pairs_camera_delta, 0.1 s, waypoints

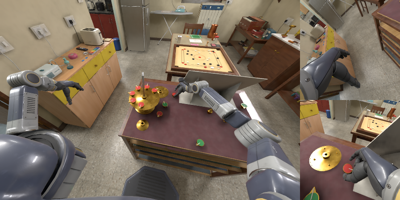R 200 -59 785, -44 50 74, 21 -75 63, 34, tips 15 13 124, 15 80 125, 6 43 74, -10 40 66, -21 39 60. L -460 -28 623, 0 65 76, -12 76 -64, 96, tips 15 12 123, 21 -106 124, 4 -106 125, -13 -107 122, -28 -104 102. Base. Head 12 49. Camera 1439, 0 -65 -76

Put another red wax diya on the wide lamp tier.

R: position x=-1 y=+13 z=+16 rotation rx=+0.2 ry=+0.1 rz=-0.1 grip=-1 thumb thumb_x=+0 thumb_y=+0 thumb_z=+0 index index_x=+0 index_y=+0 index_z=+0 middle middle_x=+0 middle_y=+0 middle_z=-1 ring ring_x=+0 ring_y=+0 ring_z=+0 little little_x=+0 little_y=+0 little_z=+0 | L: position x=+0 y=+0 z=+0 rotation rx=+0.0 ry=+0.2 rz=+0.4 | base forward=+0 left=+0 turn_left=+0.0
